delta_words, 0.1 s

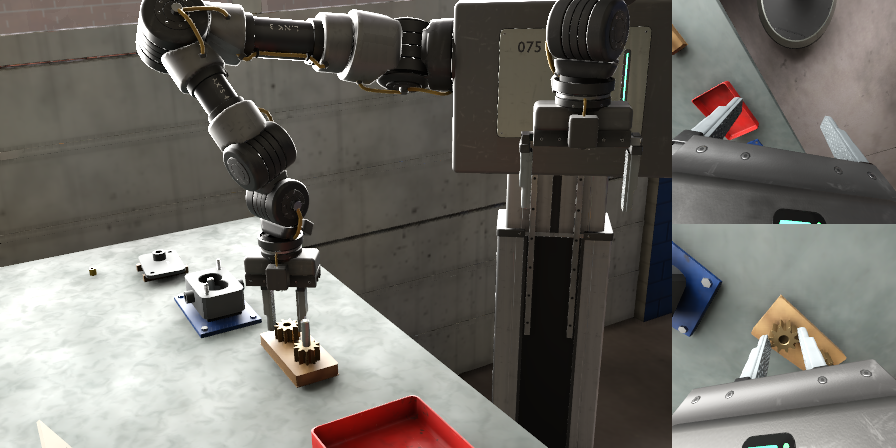R -103 571 1086, 0 100 0, 99 0 -15, 39. L 288 319 907, 0 100 0, 97 0 -22, 110. Base. Camera 619, -2 35 94, 100 4 0

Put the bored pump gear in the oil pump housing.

R left 2 up 9 away 1 close 13 L right 0 B500500500
